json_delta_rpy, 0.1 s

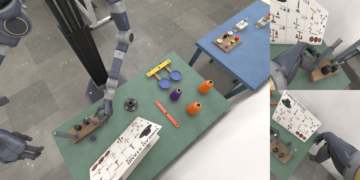R 449 -422 353, 0 0 -100, 97 25 0, 48, tips 15 15 124, 24 78 125, 7 78 125, -10 40 66, -22 39 60. L 422 -207 87, -1 -91 -41, -100 2 0, 35, tips 15 -22 124, 24 -72 126, 6 -72 125, -10 -41 66, -21 -39 59. Base. Camera 699 -112 900, -33 23 -92, 61 79 -1

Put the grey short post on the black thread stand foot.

{"left": {"position": {"x": 0.3, "y": -3.2, "z": -1.0}, "grip": 0.36}}
